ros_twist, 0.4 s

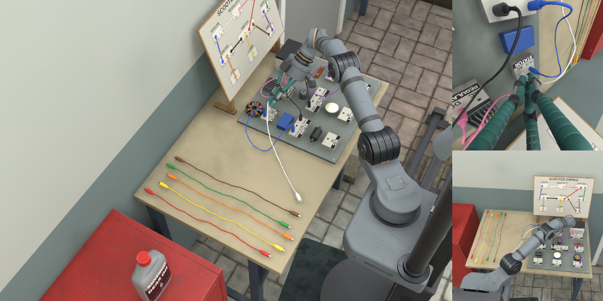R 633 -273 58, 30 59 -75, -55 75 36, 8. Base. Camera 2 911 1653, 34 -46 -82, -85 -52 -6

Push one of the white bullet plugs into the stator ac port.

twist: {linear: {x: 0.000, y: -0.001, z: -0.010}, angular: {x: 0.00, y: 0.00, z: 0.00}}
gripper: {position: 0.004}
cmd_vel: {linear: {x: 0.000, y: 0.000}, angular: {z: 0.000}}
